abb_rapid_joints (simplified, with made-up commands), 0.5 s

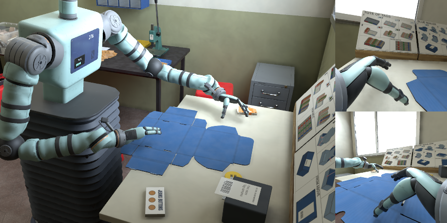R joints -4 23 -21 119 74 -32 7, 381 -56 818, 12 84 -53, 91 12 40, 81, tips 13 -11 103, 18 89 104, 3 90 105. L joints 35 32 -14 67 91 -30 14, 663 220 815, 32 -77 -56, -95 -24 -21, 81, tips 13 10 103, 18 -89 104, 3 -90 105. Torso joints 221. Base. Camera 802 -1000 1462, -30 83 -47, 94 35 2
T_ROB_R: MoveAbsJ [-4.0,22.9,-21.2,118.8,74.2,-32.2,7.5], v10, fine, tool0;
T_ROB_R: g_MoveTo 80.6;
T_ROB_R: Set_thumb [13.1,-11.1,102.8];
T_ROB_R: Set_index [17.8,89.0,104.3];
T_ROB_R: Set_middle [3.4,89.7,105.3];
T_ROB_L: MoveAbsJ [35.5,31.6,-14.4,67.3,90.8,-29.5,14.4], v10, fine, tool0;
T_ROB_L: g_MoveTo 80.6;
T_ROB_L: Set_thumb [12.6,10.3,103.3];
T_ROB_L: Set_index [17.8,-89.1,104.2];
T_ROB_L: Set_middle [3.4,-89.5,105.2];
Set_torso [220.8];
Set_base [0.0,0.0,0.0];

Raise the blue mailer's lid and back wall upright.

T_ROB_R: MoveAbsJ [-3.0,24.5,-23.9,113.7,80.7,-27.1,-2.0], v60, fine, tool0;
T_ROB_R: Set_thumb [12.7,-10.1,102.9];
T_ROB_R: Set_middle [3.4,89.6,105.3];
T_ROB_L: MoveAbsJ [34.9,21.2,-2.5,58.1,107.4,-27.7,-5.4], v100, fine, tool0;
T_ROB_L: Set_thumb [12.6,11.1,103.5];
